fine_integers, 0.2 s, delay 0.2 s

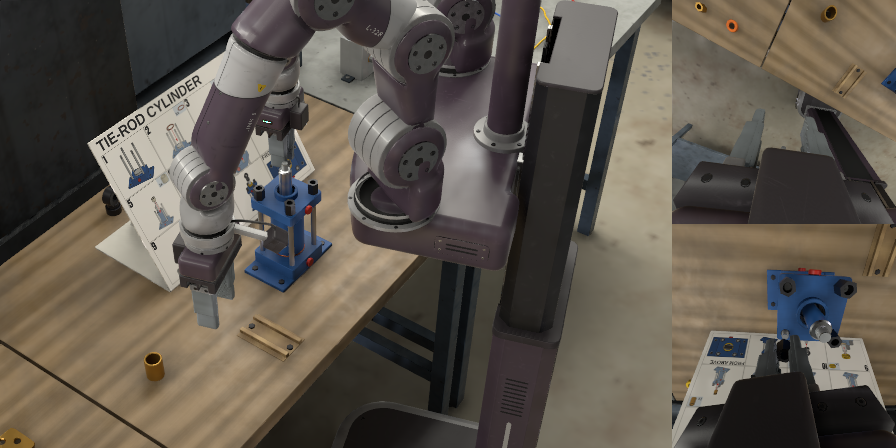R 318 -57 205, -1 -1 -100, 10 100 -1, 16. L 255 386 302, 1 0 -100, 0 -100 0, 46. Base. Camera -177 1251 1321, 21 -71 -67, -96 -29 0
31787,-5745,20462,-1519,-31326,127,1605,25538,38609,30243,31404,-25,81,4603,0,0,0

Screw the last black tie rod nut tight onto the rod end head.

31786,-5658,18583,-1518,-31333,134,0,25508,38612,30249,31417,-26,78,4602,6,-4,5
